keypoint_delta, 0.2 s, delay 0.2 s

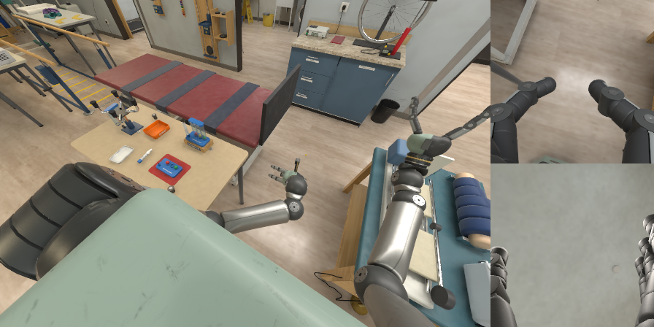R 583 282 410, 24 -77 59, -63 33 70, 126, tips 0 -75 145, 23 74 147, 0 74 147, -23 74 147. L 230 686 430, 21 73 65, 95 0 -31, 32, tips 0 26 145, 23 -102 129, 0 -24 147, -23 -102 129. Base. Head 32 53. Camera 1593, 0 80 59, 100 0 0

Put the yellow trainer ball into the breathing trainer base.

R501501501t500500500i500500500m500500500r500500500 L501500500495501502503501499t500500500i500501500m500500500r500501500 B556499501 E500500
